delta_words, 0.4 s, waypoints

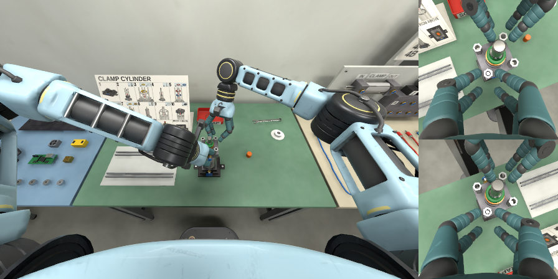R 30 430 328, -17 89 -43, -94 0 35, 21, tips 18 -19 131, 19 19 131, -19 18 131, -19 -19 131. L -29 432 244, 17 90 41, 93 0 -38, 20, tips 18 18 131, 19 -18 131, -19 -18 131, -19 19 131. Base. Head 0 54. Camera 620, 0 81 58, 100 0 0

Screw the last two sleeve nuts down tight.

R left 3 tipaway 1 ccw 8 close 14t500507500i500493500m500493500r500507500 L right 4 up 1 near 2 tipaway 1 ccw 8 close 12t500493500i500503501m500507500r500493500 B500500500
